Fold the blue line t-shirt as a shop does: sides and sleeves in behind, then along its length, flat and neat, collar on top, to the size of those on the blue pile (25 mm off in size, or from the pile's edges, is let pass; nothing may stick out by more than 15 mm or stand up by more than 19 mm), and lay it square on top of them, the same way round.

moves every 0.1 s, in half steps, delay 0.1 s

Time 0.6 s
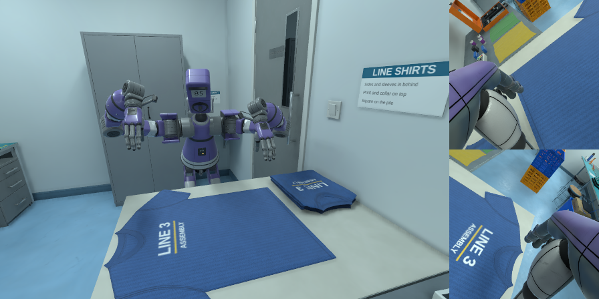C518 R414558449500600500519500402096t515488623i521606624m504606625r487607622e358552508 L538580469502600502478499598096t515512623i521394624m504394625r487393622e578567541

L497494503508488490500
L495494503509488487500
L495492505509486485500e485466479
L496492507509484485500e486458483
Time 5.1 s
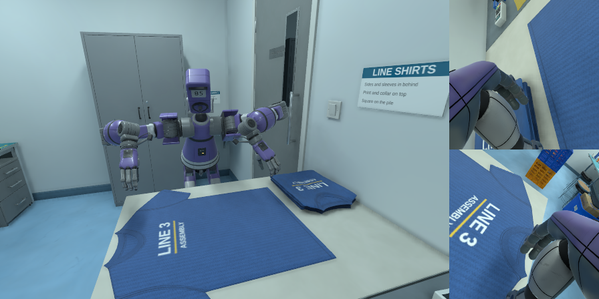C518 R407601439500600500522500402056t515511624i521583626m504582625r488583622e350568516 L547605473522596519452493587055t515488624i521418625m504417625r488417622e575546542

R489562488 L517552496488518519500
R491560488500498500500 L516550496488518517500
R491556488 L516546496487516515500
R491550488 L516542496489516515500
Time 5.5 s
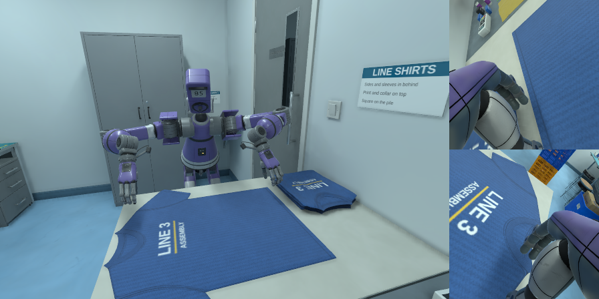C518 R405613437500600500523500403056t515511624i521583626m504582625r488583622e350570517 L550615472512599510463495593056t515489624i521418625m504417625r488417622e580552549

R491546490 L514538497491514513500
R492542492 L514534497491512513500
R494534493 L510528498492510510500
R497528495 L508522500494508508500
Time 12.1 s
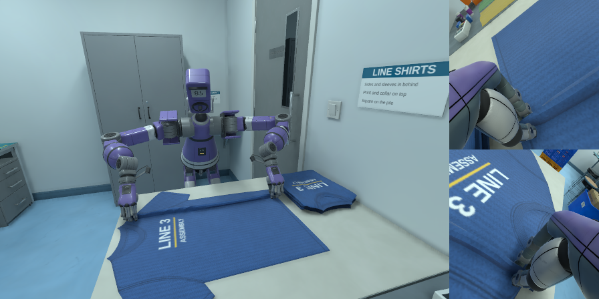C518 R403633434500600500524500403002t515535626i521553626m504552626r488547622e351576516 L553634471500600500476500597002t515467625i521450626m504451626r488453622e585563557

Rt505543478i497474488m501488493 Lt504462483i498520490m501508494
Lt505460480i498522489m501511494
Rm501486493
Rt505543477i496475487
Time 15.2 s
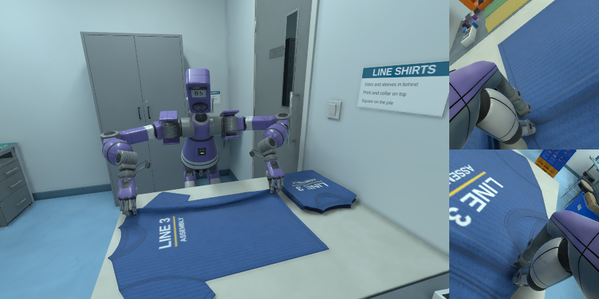C518 R403625435501600496524496403000t515537626i522551626m501552626r488547622e349574519 L553625472501600496476504597000t516463624i522449626m504448625r488453622e586562561

R498440507493500498500 L498440509493500498500
R498440509494500499500 L498440509494500499500
R498440509494500499500 L498440507494500499500
R498444507496500499500 L499444506493500498500
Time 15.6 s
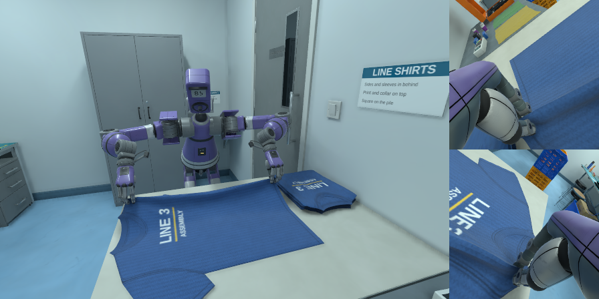C518 R403613437502600491524491403000t515537626i522551626m501552626r488547622e347571521 L553613474502600492476508597000t516463624i522449626m504448625r488453622e586561565

R498446507495500497500 L498448507495500497500
R498454507496500499500 L499456506496500499500
R499462506496500499500 L499462506496500499500
R499472502 L501472504
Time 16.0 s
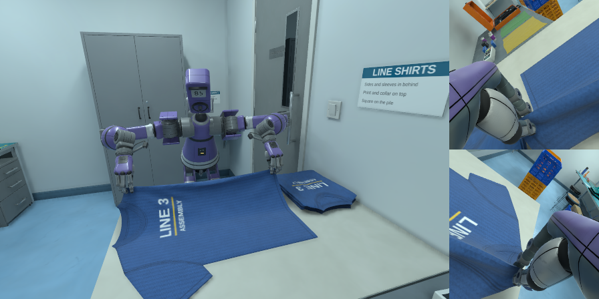C518 R402603438503599488523488404000t515537626i522552626m501552626r488547622e346569523 L553603475503599488476513596000t516463624i522449626m504448625r488453622e587559568

R499484502498500499500 L500482502
R500492500 L500492500
hold
hold
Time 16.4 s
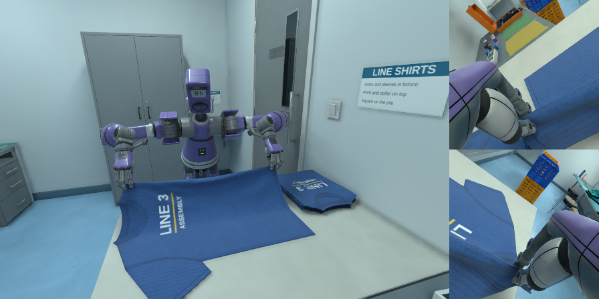C518 R402599438504599486523486404000t515537626i522552626m501552626r488547622e346569524 L552599475503599487476513596000t516463624i522449626m504448625r488453622e587559569

hold
hold
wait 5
L500500500498500500500
hold
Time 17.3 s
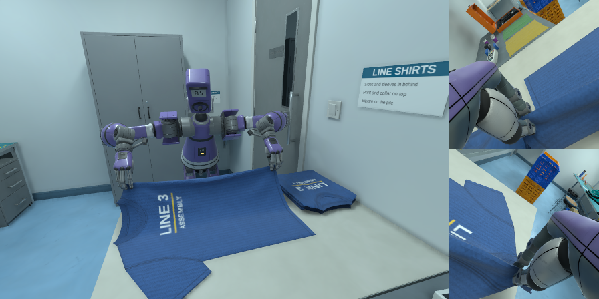C518 R402599438504599486523486404000t515537626i522552626m501552626r488547622e346569524 L552600475503599487476513596000t516463624i522449626m504448625r488453622e587559569

hold
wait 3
R499488502498500500500 L499486502498500499500
R499474504496500499500 L499474506496500499500
R498466509494500499500 L500466508496500499500
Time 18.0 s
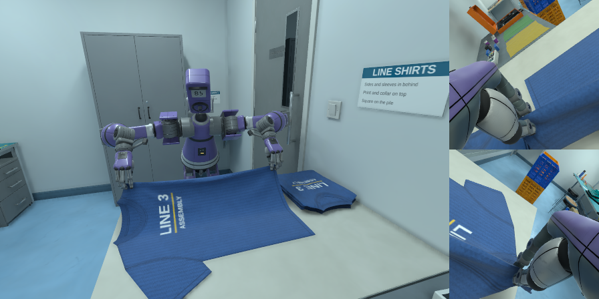C518 R402599438503599486523486404000t515537626i522552626m501552626r488547622e346568524 L552599475503599486477515596000t516463624i522449626m504448625r488453622e587559569

R498464509493500498500 L498464509493500498500
R498462509493500498500 L498460509493500498500
R498458509493500498500 L498458511493500498500
R497456511491500498500 L498458511491500498500e502508510
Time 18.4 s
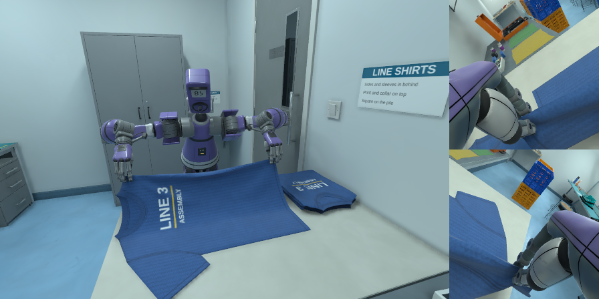C518 R402590440505598481523480405000t515537626i522552626m501552626r488547622e344567527 L552590477505598481477520595000t516463624i522449626m504448625r488453622e587558572

R497454513491500498500 L497456513491500498500
R497454515491500498500 L497454513491500498500
R497452515491500498500 L497450513491500498500
R496450515491500498500 L497450515491500498500
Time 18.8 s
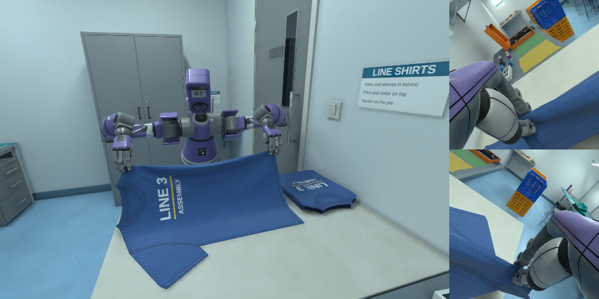C518 R401580443506596474523473406000t515537625i522552626m501553626r488547622e343566529 L552580479506596474477527594000t516463624i522449626m504448625r488453622e587559574

R496448515489500498500 L496450517491500498500
R497448519489500498500 L497448519489500497500
R497448521489500497500 L497448521489500497500e502504510
R495448522489500497500 L497448521489500497500e501506504
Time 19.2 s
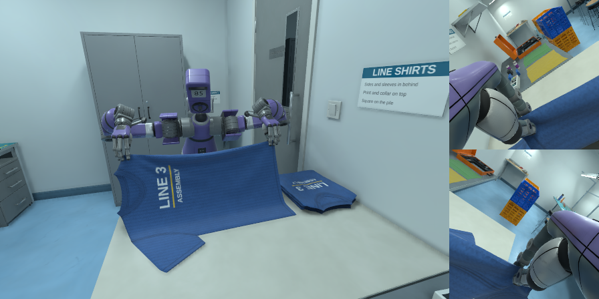C518 R401569446508594467522466409000t515537625i522552626m501553626r488547622e342564532 L551569483508594467478534591000t516463624i522449626m504448625r488453622e587558576

R495448522489500497500 L497450521489500498500
R495448522489500498500 L495448522489500498500
R496446524489500497500 L494446524489500497500
R496448524489500497500 L494448526489500497500t504462480
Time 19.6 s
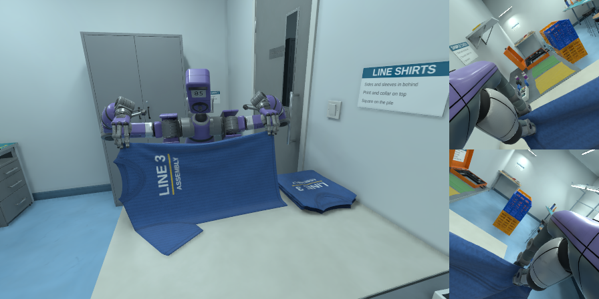C518 R400558450510591459521458412000t515537625i522552626m501553627r488547622e341563535 L550558487510591459478542588000t516463624i522449626m504448625r488453622e587558578

R494450526489500497500 L494450526489500497500
R494450526487500497500 L496450526487500497500
R495450528487500497500 L496450528487500497500
R495454528489500498500 L495454528489500497500e502502500
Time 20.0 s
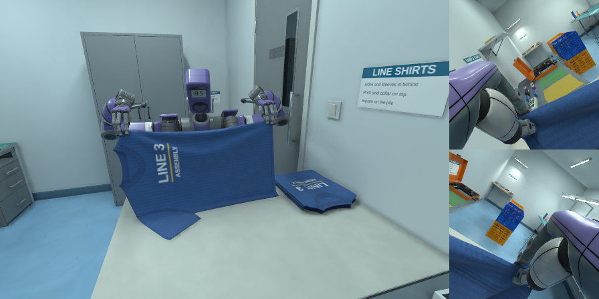C518 R399547456512587451520450416000t515537625i522552626m501553627r488547622e340563537 L549547492512586451479550584000t516463624i522449626m504448625r488453622e587557580

R495454528489498498500 L495454528489500497500
R495456528489498497500 L495456528491500498500
R494454532489500497500 L494454532489500498500
R492456535489500497500 L494456534489500497500
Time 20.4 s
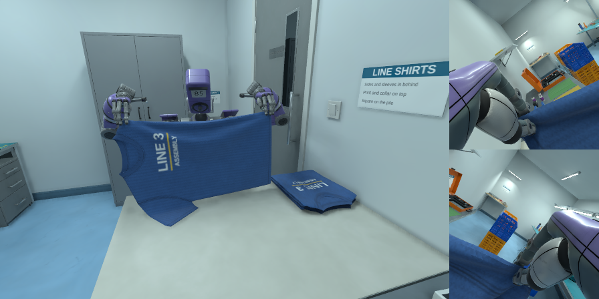C518 R398538461513583445520444420000t515537625i522552626m501553627r488547622e340562539 L548538498513583446480556580000t516463624i522449626m504448625r488453622e587557579

R494458532489500498500 L494458534489500497500e499496496
R494460532491500498500 L492460533491500498500e500494492
R494462534491500498500 L494462532491500498500e499492496
R493462537489500497500 L494462536489500498500e500494498
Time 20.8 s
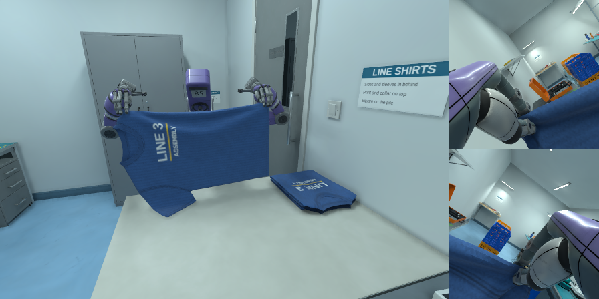C518 R396529468515578439519438424000t515537625i522552626m501553627r488547622e340562540 L547529505515578439482563576000t516463624i522449626m504448625r488453622e587555579

R493464537489500497500 L493464537489500498500e499494494
R492466535491500498500 L492468535491500496500e499492494
R492468535491500498500 L494468534491500496500
R494468534491500498500 L494468534491500498500
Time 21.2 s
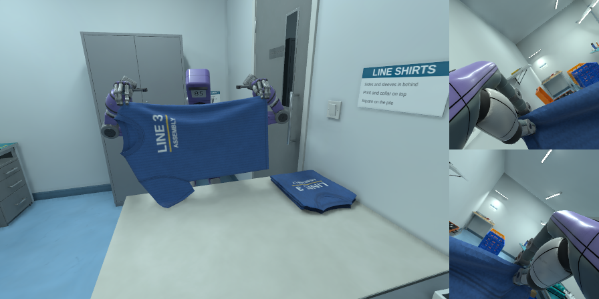C518 R395521475516573434517432429000t515537625i522552626m501553627r488547622e339562542 L545521512516573433483569571000t516463624i522448626m504448625r488453622e587554578

R494470534491500498500 L494470536491500498500
R494472532491500498500 L494474534493500498500
R494474532491500498500 L494476532493500498500
R494478532493500498500 L493476531493500498500e496486484
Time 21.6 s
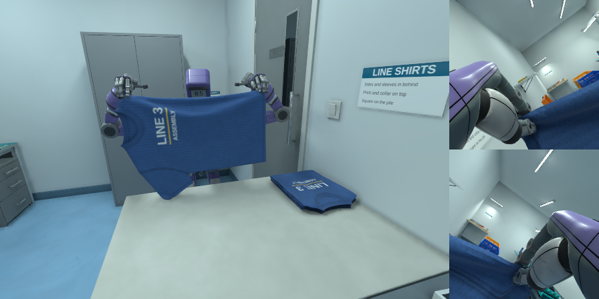C518 R393514483517568428516426434000t515537625i522552626m501553627r488547622e339561543 L544514520517568429484573566000t516463624i522448626m504448625r488453622e586551578

R493480531493500498500 L493478531493500498500e496486484
R494480526494500499500 L494482526494500499500
R494482526494500499500 L496482526494500499500
R496484524496500499500 L496484524494500499500
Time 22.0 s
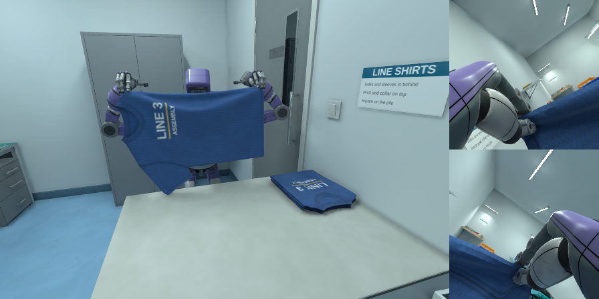C518 R392510488518564425515423438000t515537625i522552626m501553627r488547622e339561544 L542510525518564426485576563000t516463624i522448626m504448625r488453622e586549576

R495486522496500499500 L495486522496500499500
R497492513 L497492513498500499500
R499498504
hold
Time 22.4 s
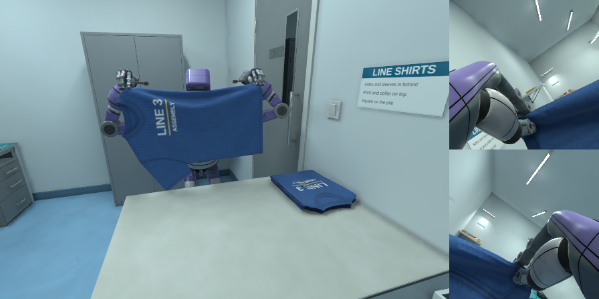C518 R391507493518562424515421440000t515537625i522552626m501553627r488547622e339560544 L542507530518562424486579560000t516463624i522448626m504448625r488453622e585547576

L502500500
hold
hold
hold
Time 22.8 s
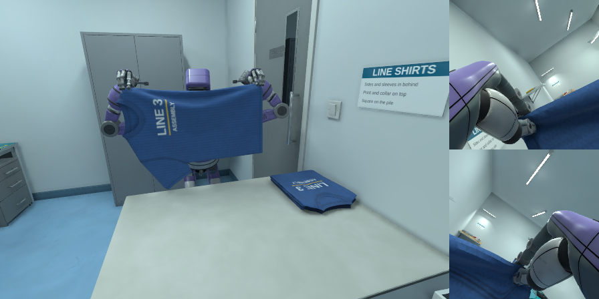C518 R391507493518562424515421440000t515537625i522552626m501553627r488547622e339560543 L542507530519562424486579560000t516463624i522448626m504448625r488453622e585547576

hold
hold
hold
hold
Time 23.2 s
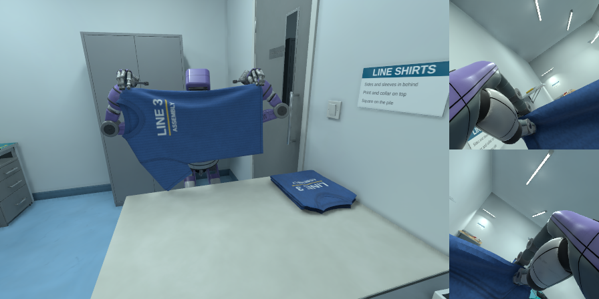C518 R391507493518562424515421440000t515537625i522552626m501553627r488547622e339560543 L542507529519562424486579560000t516463624i522448626m504448625r488453622e585547576

hold
hold
hold
hold
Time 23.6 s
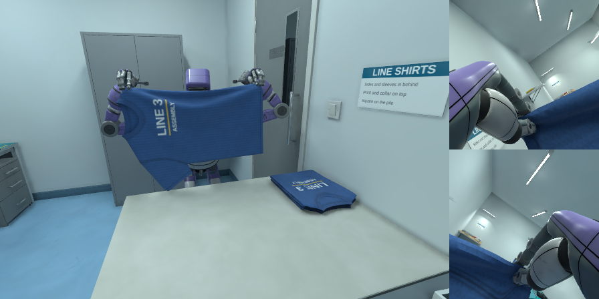C518 R391507493518562424515422440000t515537625i522552626m501553627r488547622e339560543 L542507529519562424486579560000t516463624i522448626m504448625r488453622e585547576

hold
hold
hold
hold
R499500506 L499500506
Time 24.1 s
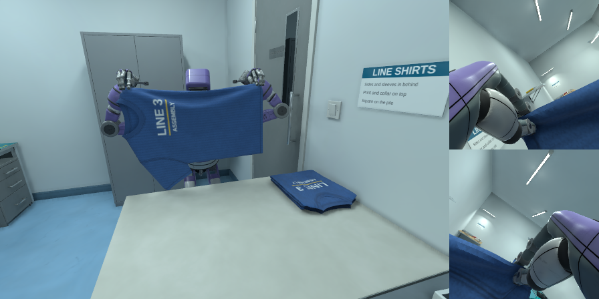C518 R391507493518562424515421440000t515537625i522552626m501553627r488547622e339560543 L542507530519562424486579560000t516463624i522448626m504448625r488453622e585547576

R498502511 L498502511
R496504515 L496504515
R496508517 L496508517
R496510517 L496510517
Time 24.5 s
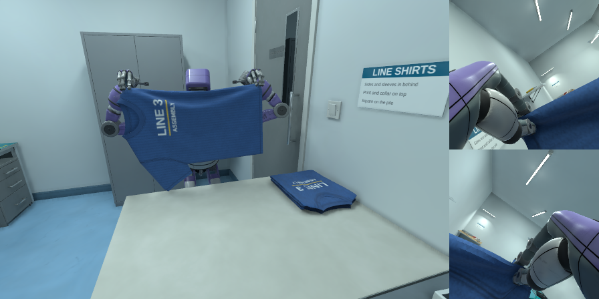C518 R391508495518562424515421440000t515537625i522552626m501553627r488547622e338562546 L541508532519562424486579560000t516463624i522448626m504448625r488453622e585547577

R496512517 L498514517
R497516515 L497516515
R497520515 L497520515
R497524513 L497524513
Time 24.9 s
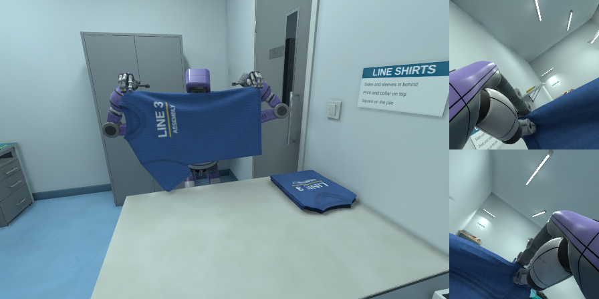C518 R390512499518562424515421440000t515537625i522552626m501553627r488547622e337565552 L541512536519562423486579560000t516463624i522448626m504448625r488453622e586549580

R497526511 L498526511
R498528509502500500500e497524538 L498528511502500501500
R498530509e500524533 L498530509e503520514
R499528506 L499528504e500520518
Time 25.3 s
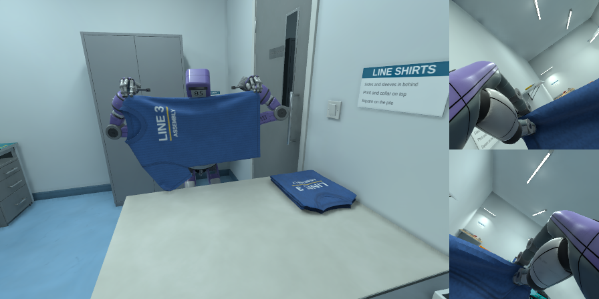C518 R390518501518562424515422439000t515537625i522552626m501553627r488547622e337570561 L540518538518562424485578561000t516463624i522448626m504448625r488453622e586554584

R499524504 L499524502502500500500
R500514502 L501514504
L500504502
hold
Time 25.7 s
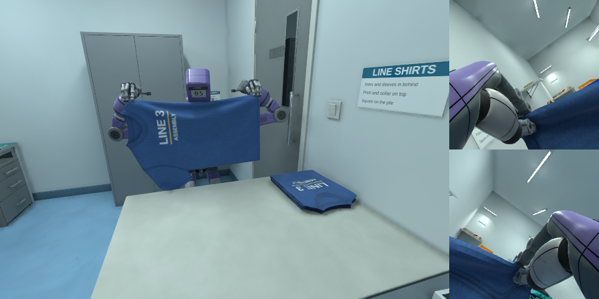C518 R390521501518562424514422439000t515537625i522552626m501553627r488547622e337573565 L540521538519563425485578561000t516463624i522448626m504448625r488453622e587557588

hold
hold
hold
hold
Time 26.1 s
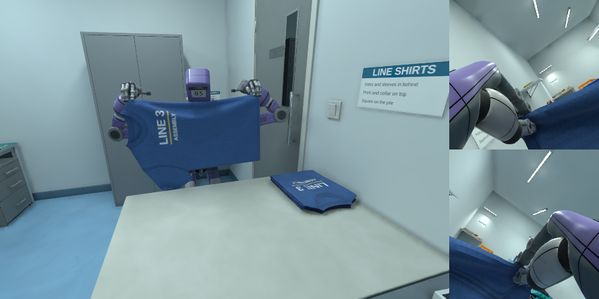C518 R390521501518563424515422439000t515537625i522552626m501553627r488547622e337572565 L540521538518563425485578561000t516463624i522448626m504448625r488453622e587557588

hold
hold
hold
hold
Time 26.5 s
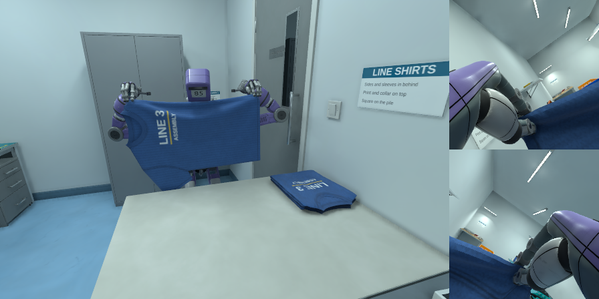C518 R390521501518563424515422439000t515537625i522552626m501553627r488547622e337572565 L540521538518563425485578561000t516463624i522448626m504448625r488453622e587557588

hold
hold
hold
hold
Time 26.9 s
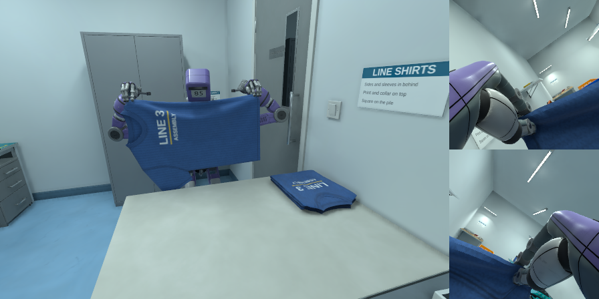C518 R390521501518563424515422439000t515537625i522552626m501553627r488547622e337572565 L540521538518563425485578561000t516463624i522448626m504448625r488453622e587557588

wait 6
B502500500
B512500500
B528500500
B542500500
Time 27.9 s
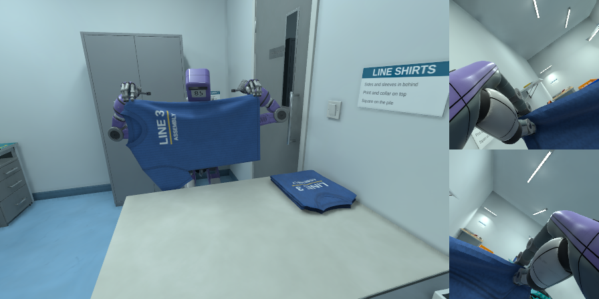C518 R390521501518562424514422439000t515537625i522552626m501553627r488547622e337572563 L540521538518563424485578561000t516463624i522448626m504448625r488453622e587557586

B548500500
B546500500
B535500500
R498498507500500500500 B518500500
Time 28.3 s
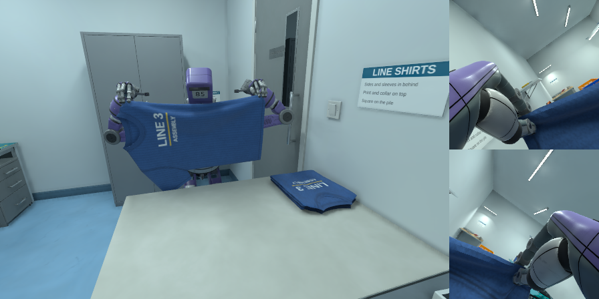C518 R394521479518563424515422439000t515537625i522552626m501553627r488547622e342572541 L544521516518563425485577561000t516463624i522448626m504448625r488453622e591557565

hold
hold
hold
hold
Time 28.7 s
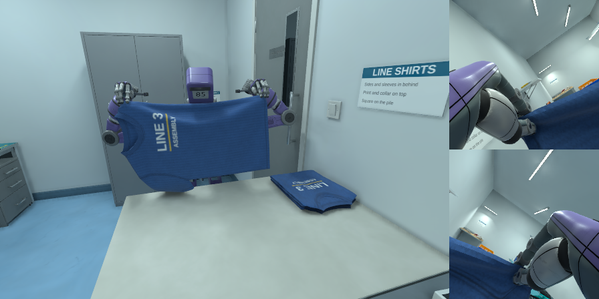C518 R394521478518563424515422439000t515537625i522552626m501553627r488547622e342572540 L545521515518563424485578561000t516463624i522448626m504448625r488453622e591557564

hold
hold
hold
hold
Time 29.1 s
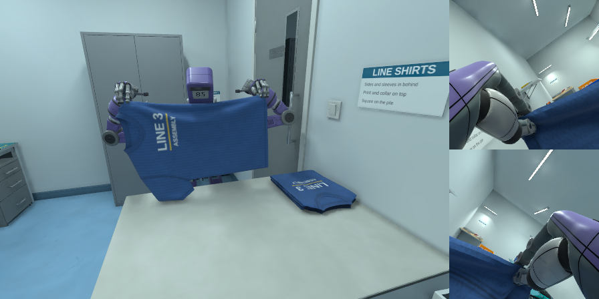C518 R394521477518563424515422439000t515537625i522552626m501553627r488547622e342572540 L545521514518563425485578561000t516463624i522448626m504448625r488453622e591557564

hold
hold
hold
hold
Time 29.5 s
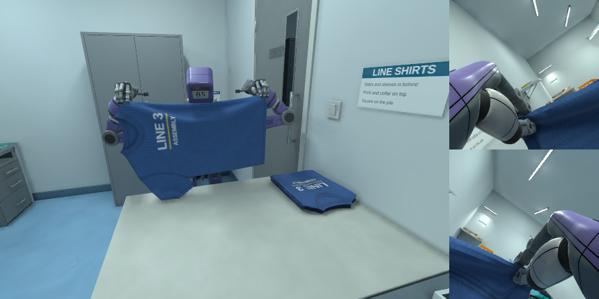C518 R395521477518563424515422439000t515537625i522552626m501553627r488547622e342572540 L545521514518563425485578561000t516463624i522448626m504448625r488453622e591557564

hold
hold
hold
hold
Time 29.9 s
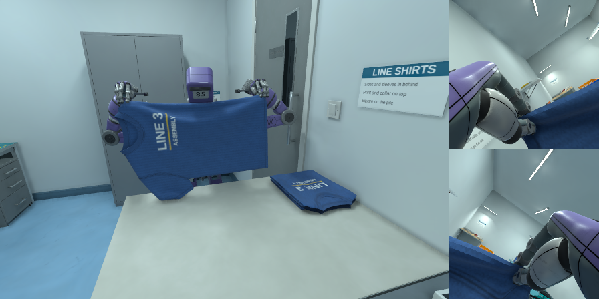C518 R395521477518563424515422439000t515537625i522552626m501553627r488547622e342572540 L545521514518563425485578561000t516463624i522448626m504448625r488453622e591557564

hold
hold
hold
hold
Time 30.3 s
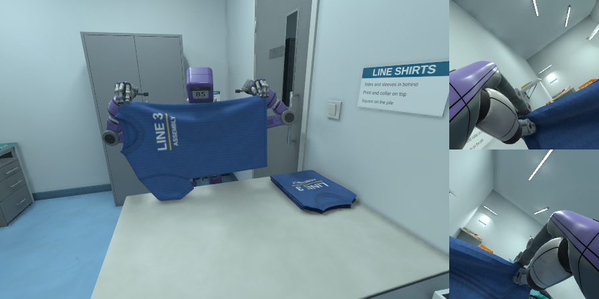C518 R395521477518563424515422439000t515537625i522552626m501553627r488547622e342572540 L545521514518563425485578561000t516463624i522448626m504448625r488453622e591557564

hold
hold
hold
hold
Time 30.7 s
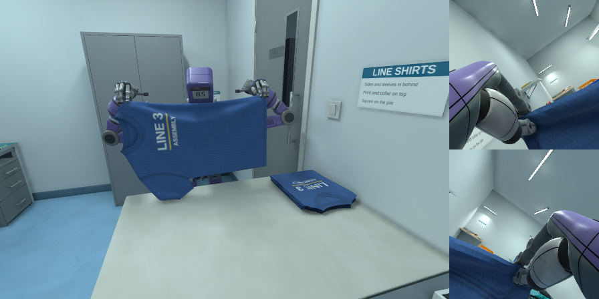C518 R395521477518563424515422439000t515537625i522552626m501553627r488547622e342572540 L545521514518563425485578561000t516463624i522448626m504448625r488453622e591557564

hold
hold
hold
hold
